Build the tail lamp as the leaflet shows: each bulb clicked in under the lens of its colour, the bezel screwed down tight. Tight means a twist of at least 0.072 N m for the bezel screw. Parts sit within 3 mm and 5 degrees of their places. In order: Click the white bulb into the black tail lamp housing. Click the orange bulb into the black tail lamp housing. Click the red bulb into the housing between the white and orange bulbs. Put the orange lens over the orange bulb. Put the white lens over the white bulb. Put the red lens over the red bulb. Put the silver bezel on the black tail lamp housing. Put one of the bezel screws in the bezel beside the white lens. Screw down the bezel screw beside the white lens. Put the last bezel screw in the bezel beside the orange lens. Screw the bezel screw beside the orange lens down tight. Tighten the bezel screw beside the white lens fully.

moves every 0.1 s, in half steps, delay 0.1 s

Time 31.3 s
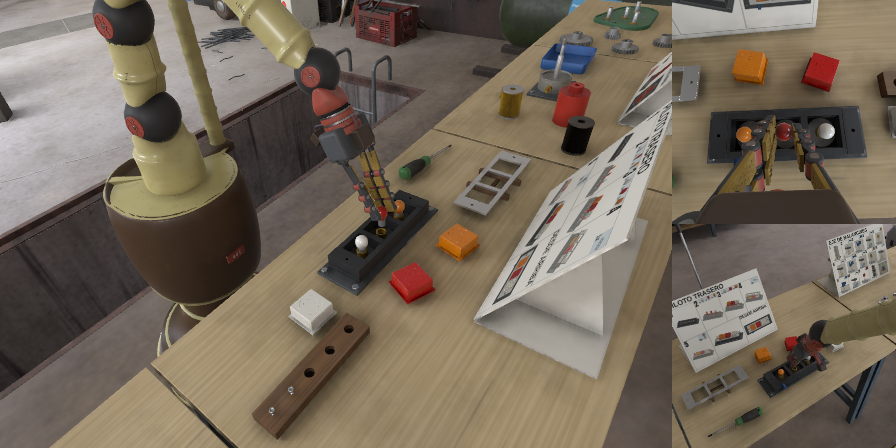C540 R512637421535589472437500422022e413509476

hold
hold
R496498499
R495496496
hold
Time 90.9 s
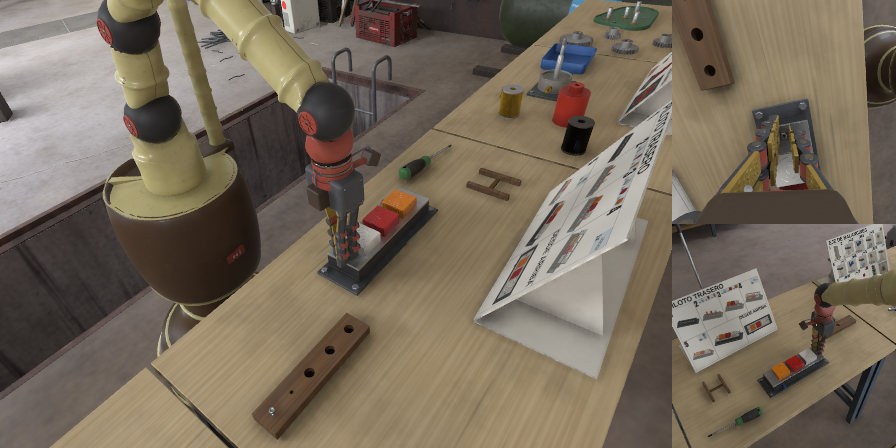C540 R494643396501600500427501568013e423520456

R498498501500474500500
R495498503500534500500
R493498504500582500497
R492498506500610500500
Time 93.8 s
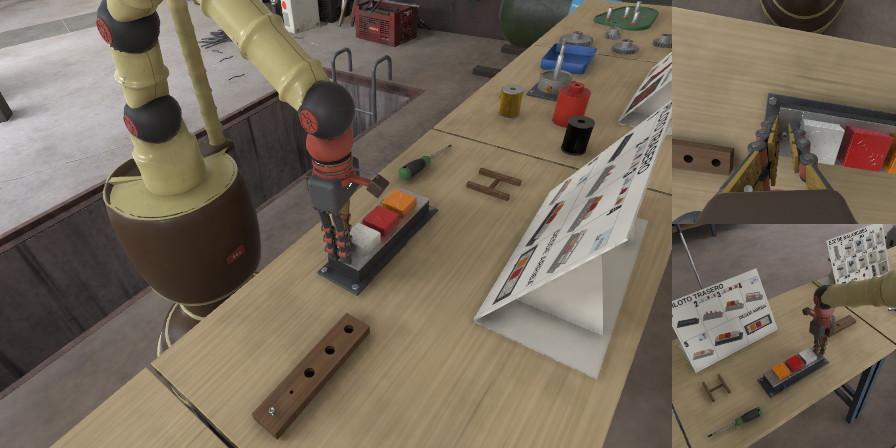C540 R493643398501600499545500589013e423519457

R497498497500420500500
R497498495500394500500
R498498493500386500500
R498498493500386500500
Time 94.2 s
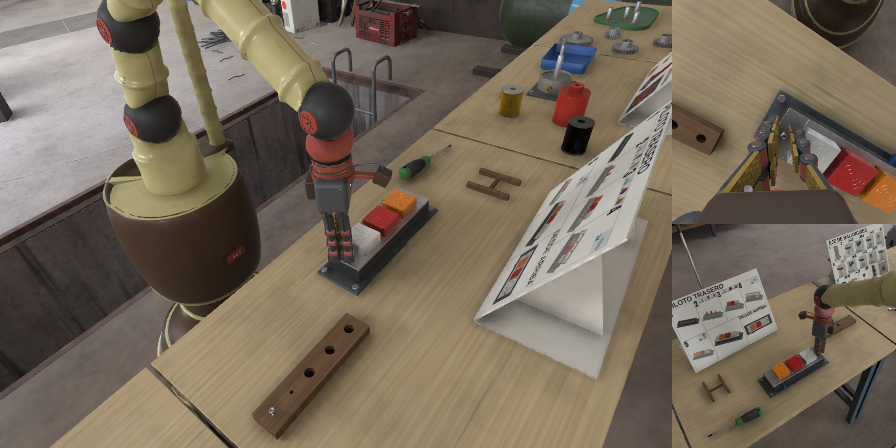C540 R493643397501600499501501600013e423520456

R500498494498386499495
R502498494498386499500
R501498496498388499500
R501498496500422500500
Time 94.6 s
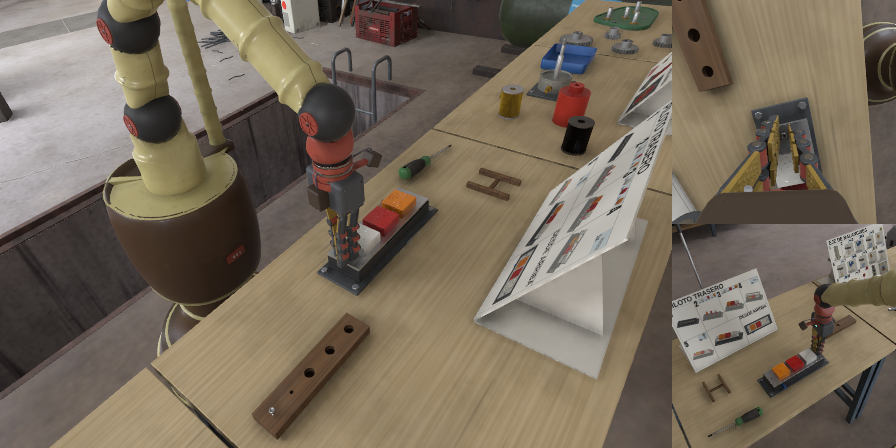C540 R494643396501600500428501570013e423520456

hold
R495496503500528500497
R493496504500580500500
R490496505500608500500
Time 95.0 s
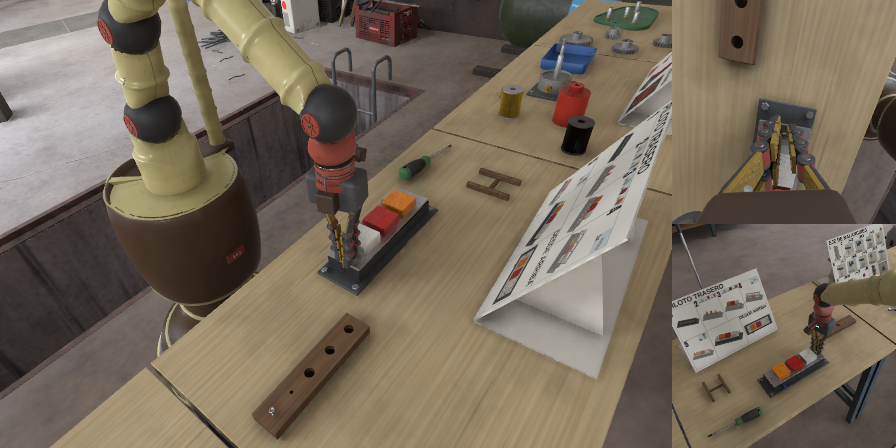C540 R494643396501600500412501548008e424520455

R492496506502614501500
R494496507502616501500
R494496507502616499505
R496496507501616498500
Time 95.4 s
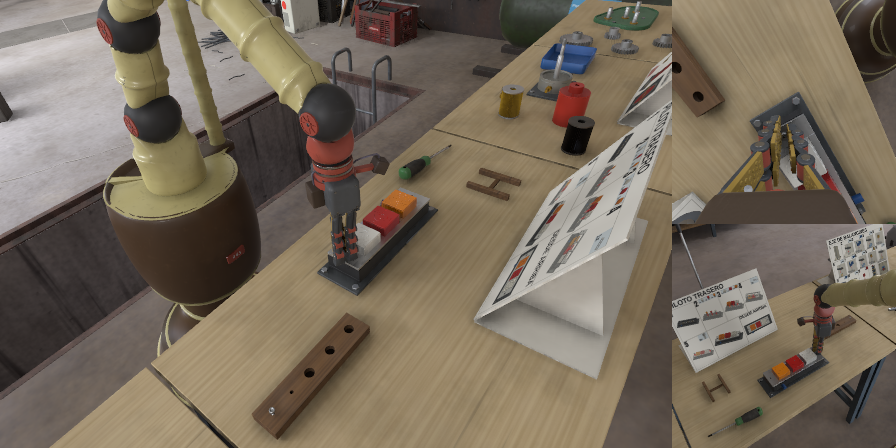C540 R493643397500600500471500596008e423520456

R496496507500612500500
R498496506500578500500
hold
R499498498500472500500
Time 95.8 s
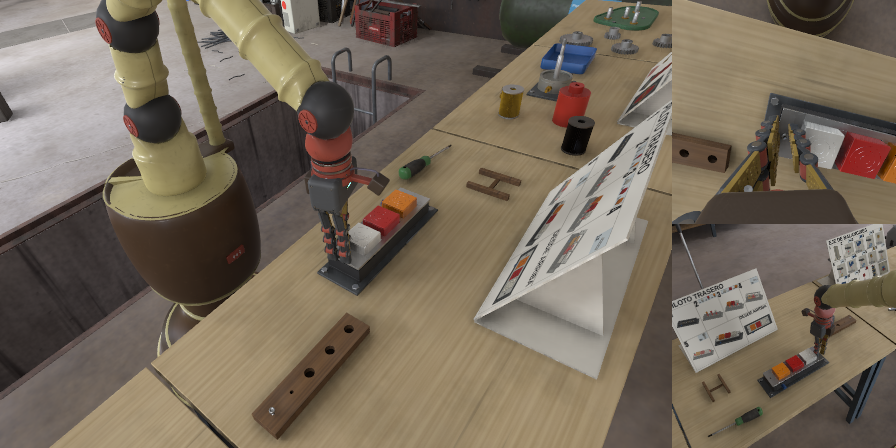C540 R493643398501600499542500591013e423520457

R497498495500420500500
R498498493500392500500
R498498493500386500500
R498498493500386500500
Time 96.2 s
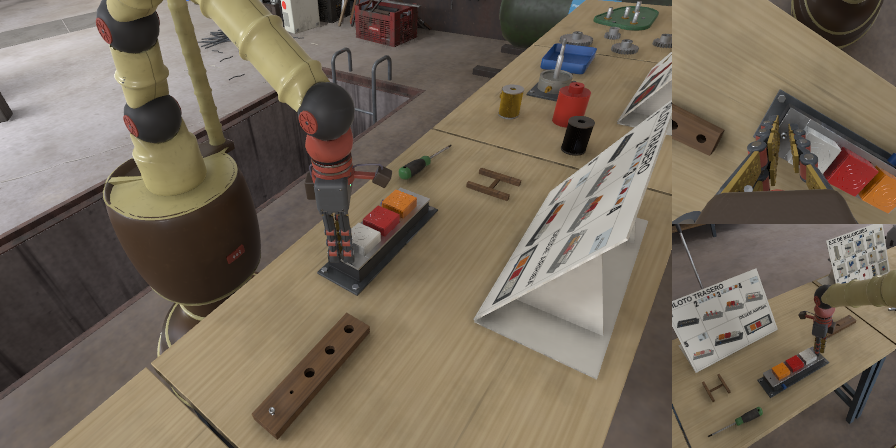C540 R493643397501600500501500600013e423520456

R500498494498386499494
R501498496498386499500
R501498496498388499500
R501498498500422500500
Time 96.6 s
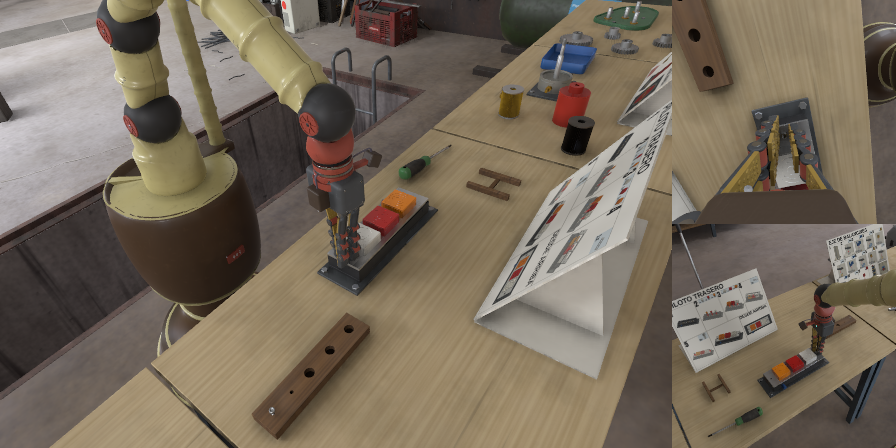C540 R494643396501600500428501569013e423520456

hold
R495496503500528500500
R493496504500580500497
R491496503502608501500
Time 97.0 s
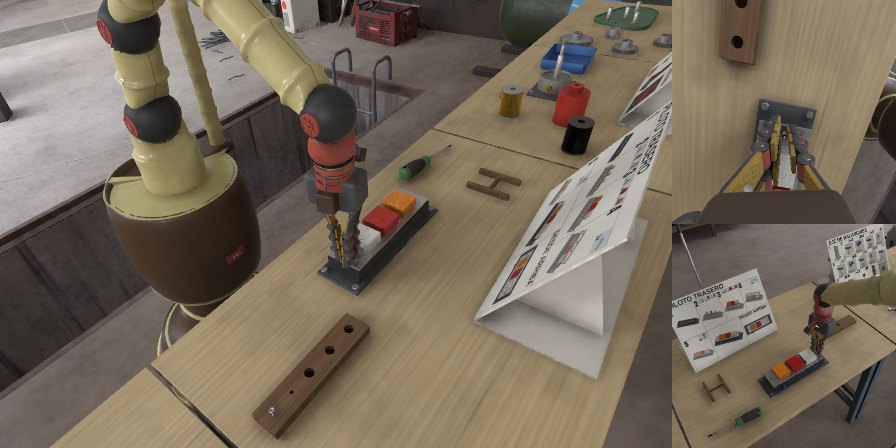C540 R494643396501600500412501548008e423520456

R492496506502616501500
R494496507502616501500
R494496507500616500505
R496496507500616500500
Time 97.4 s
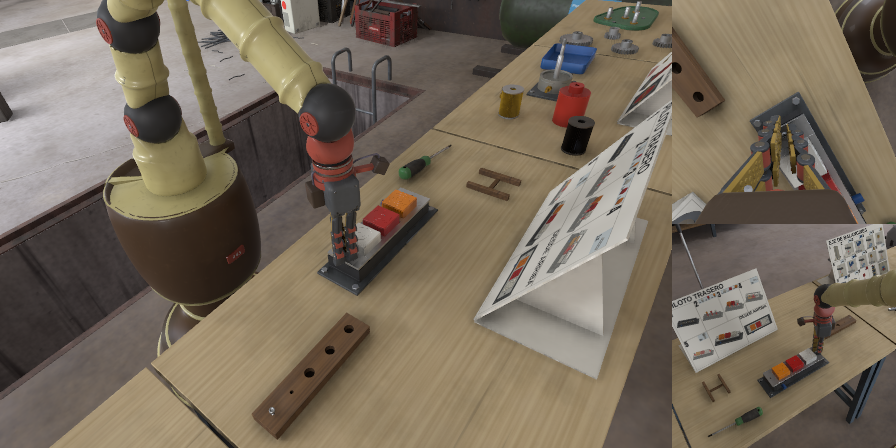C540 R493643397501600500471501596008e423520456

R496496507501614498500
R496496505501580498500
hold
R501498498500470500500
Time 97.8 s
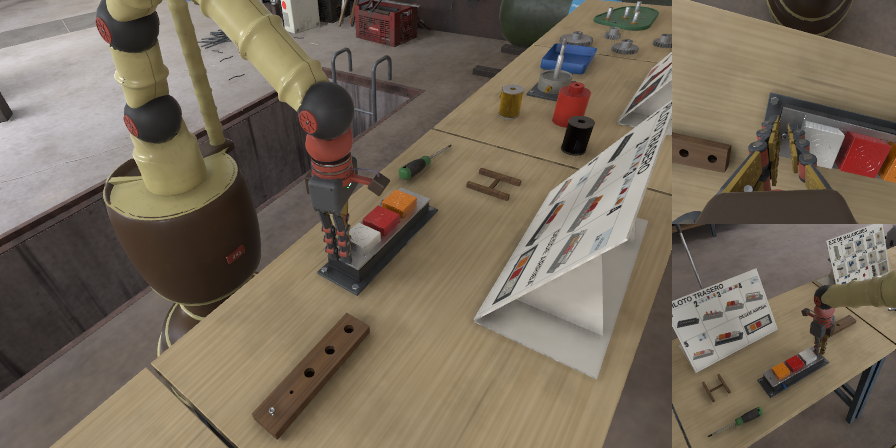C540 R493643398501600499542500591013e422520457

R500498494500420500500
R498498493500392500500
R495498494500386500500
R497498495500386500500
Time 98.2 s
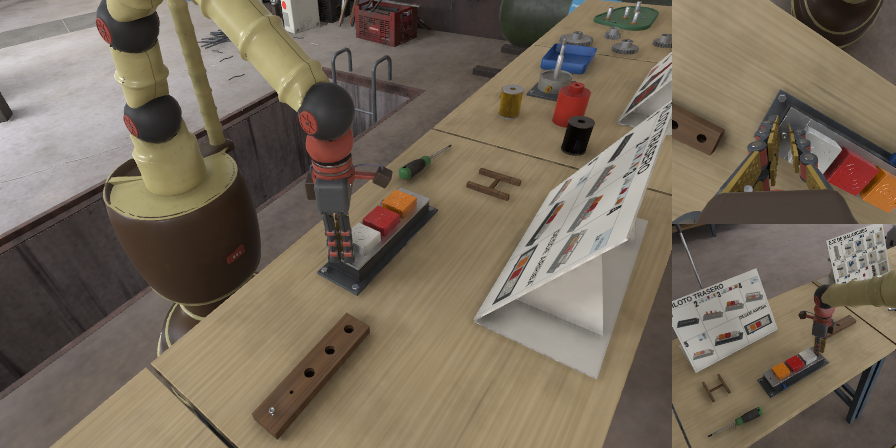C540 R493643397501600500501500600013e423520456

R500498494498386499494
R502498494498386499500
R501498496498388501500
R501498498499422502500
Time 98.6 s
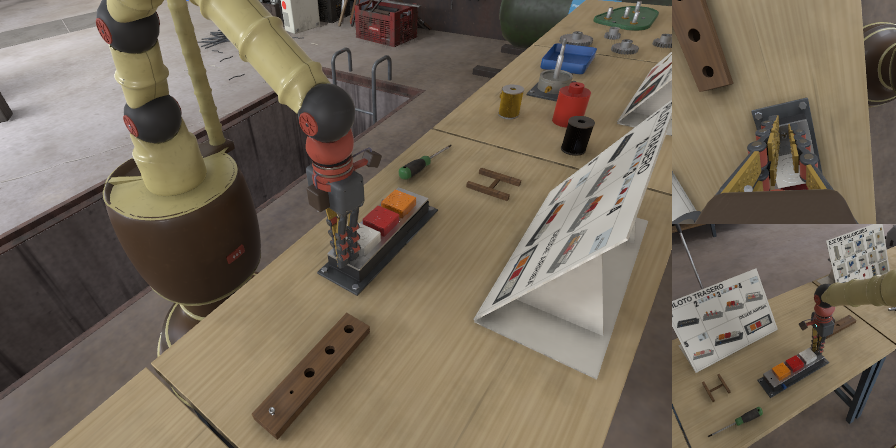C540 R494643396501600500428501569013e423520456

R498498499500468500500
R495498503501528498500
R493496504501580498500
R492496506502608501500
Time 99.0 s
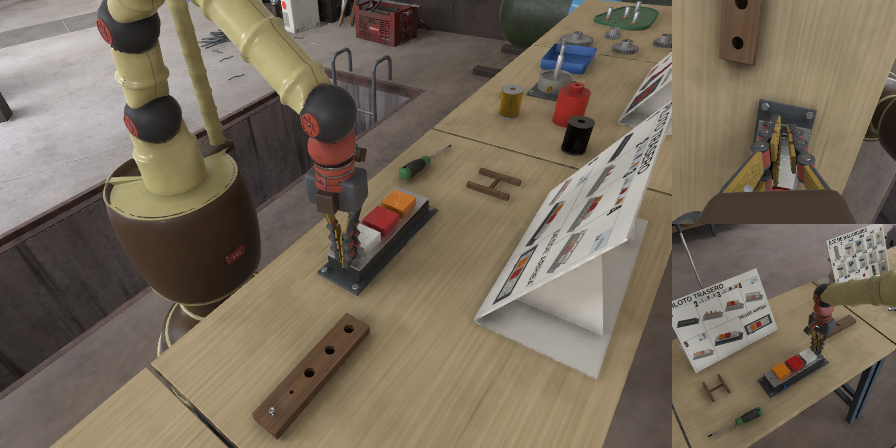C540 R494643396501600499412501548008e423521456

R494496507502616501500
R494496507502616501500
R496496507502616499505
R498496508501616498500
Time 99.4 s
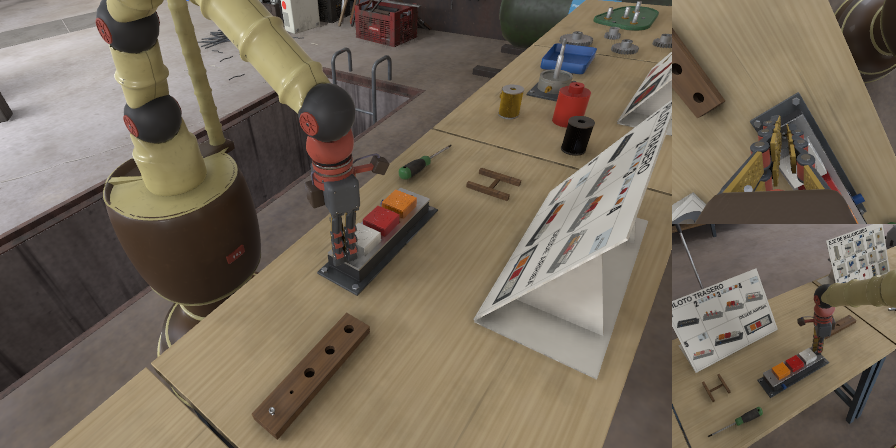C540 R493643397500600499471501596008e423520456

R498496508500612500500
R499496504500578500500
hold
R496496499501472498500
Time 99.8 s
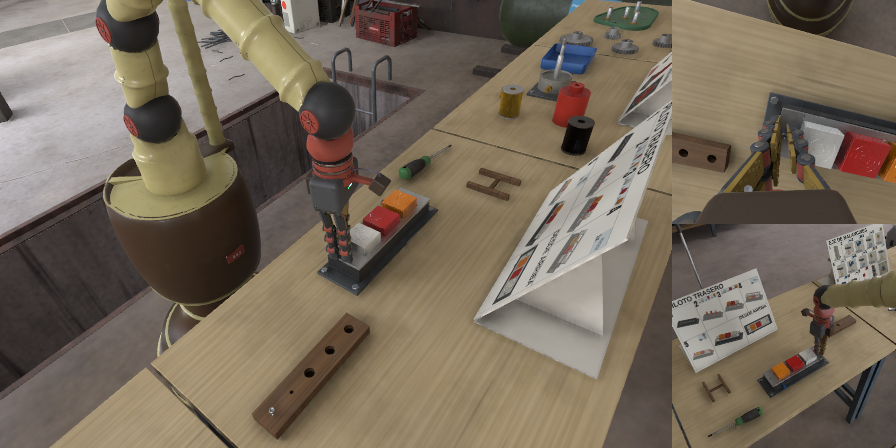C540 R493643398500600499542501591008e423520457

R495496494500420500500
R496498493500392500500
R498498493500386500500
R500498494498386499500
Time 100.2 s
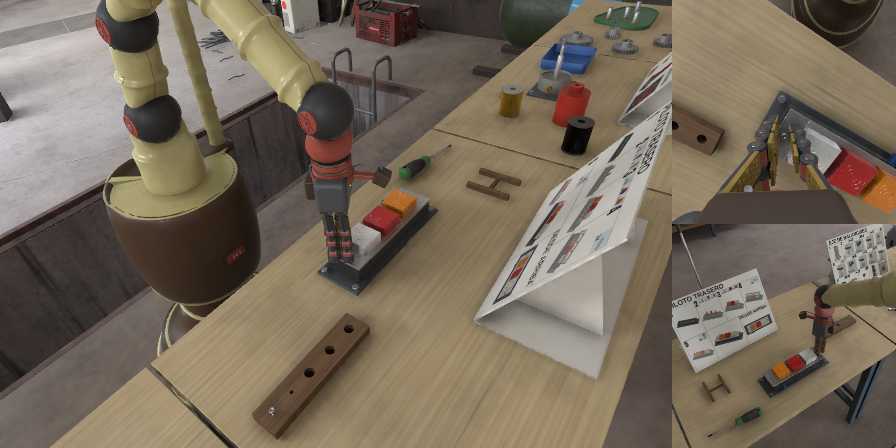C540 R493643397501600500501500600013e423520456

R500498494498384499494
R501498496498384499500
R503498497499388502500
R501498498499422502500
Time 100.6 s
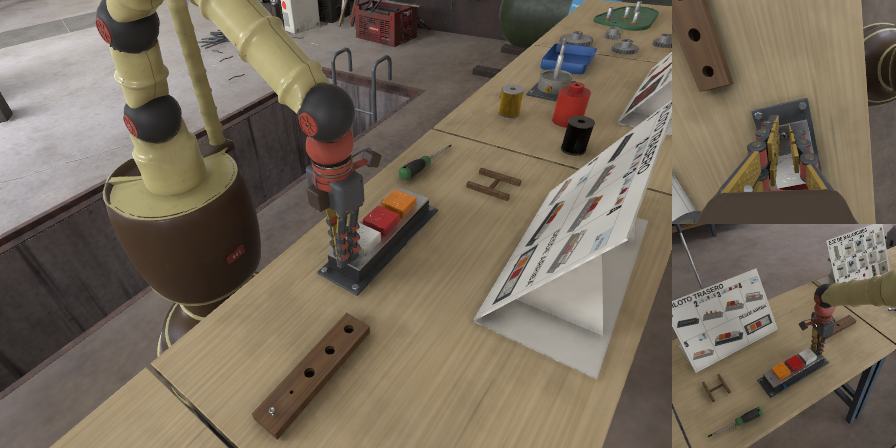C540 R494643396501600500428501569013e423521456

R501498498500468500500
R496498501501530498500
R491496503501580498500
R490496505500608500500
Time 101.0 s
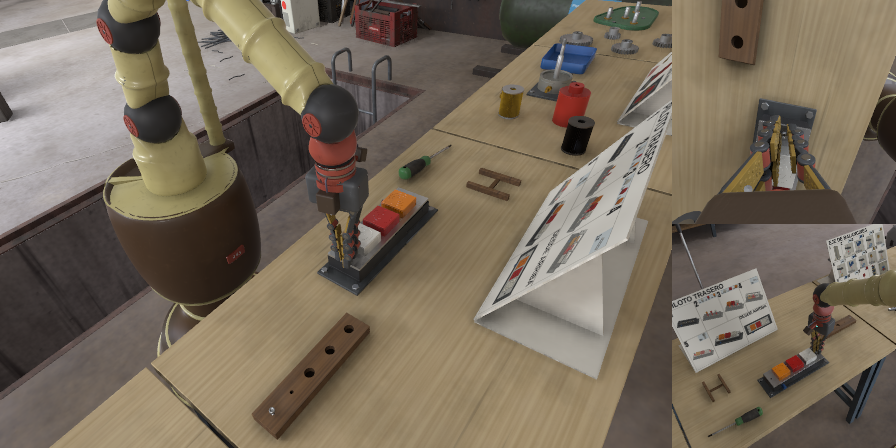C540 R494643396501600500412501548008e423521455

R492496506500616500497
R494496507502616501500
R494496507502616499505
R496496507501616498500
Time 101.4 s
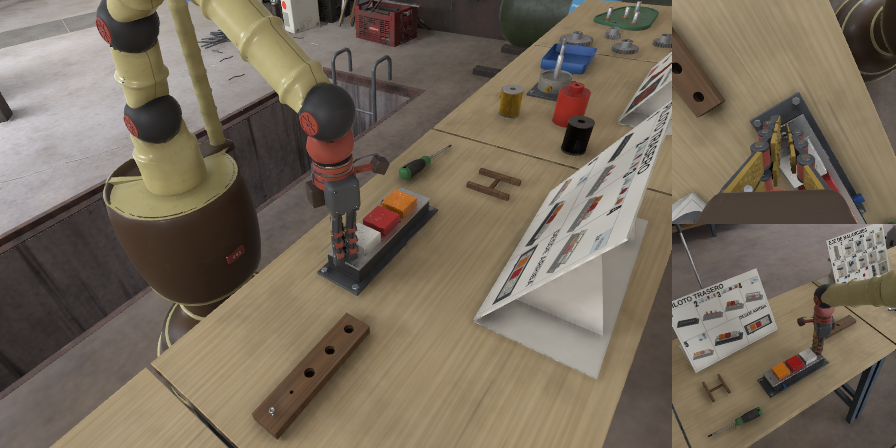C540 R493643397500600499471501596008e423520456

R498496508500614500500
R496496505500580500500
R497496503500536500500
hold
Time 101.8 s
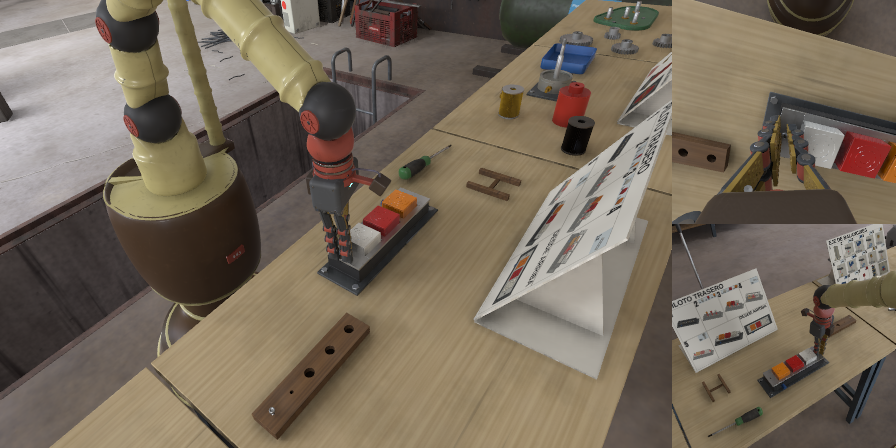C540 R493643398500600499542500591010e423520457

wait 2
R498498499
hold
R498498499
hold
R498498499501498498500
R497498497500464500500
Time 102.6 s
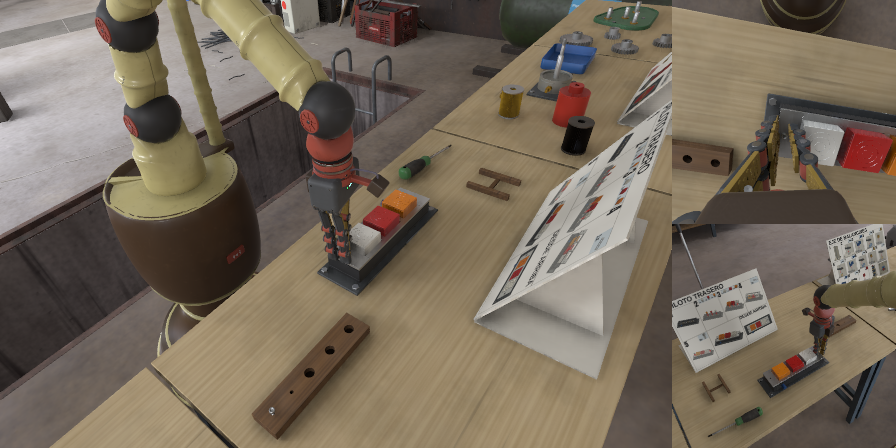C540 R493643398500600499545500589013e423520457

R497498495500422500500
R497498495500394500500
R497498495498386499500
R498498493498384499500
